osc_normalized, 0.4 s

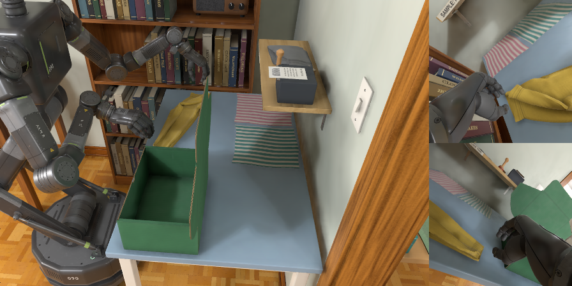R 367 -65 861, 49 -8 -87, 86 -13 50, 25, tips 15 27 124, 21 67 125, 4 67 125, -12 68 122, -28 69 109. L 542 361 862, 0 0 -100, -99 15 0, 24, tips 15 -27 124, 21 -67 125, 4 -67 125, -12 -67 121, -28 -69 109. Base. Camera 605 -1078 1623, 1 78 -62, 100 0 1

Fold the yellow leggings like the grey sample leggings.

[0.000, 0.000, 0.000, 0.000, 0.000, 0.000, 0.49, 0.000, 0.000, 0.000, 0.000, 0.000, 0.000, 0.000, 0.000, 0.000, 0.000, 0.000, 0.000, 0.000, 0.000, 0.000, 0.112, -0.082, -0.106, 0.010, 0.022, -0.072, 0.49, 0.000, 0.000, 0.000, 0.000, 0.000, 0.000, 0.000, 0.000, 0.000, 0.000, 0.000, 0.000, 0.006, 0.007, 0.000, 0.000, 0.000, 0.000]
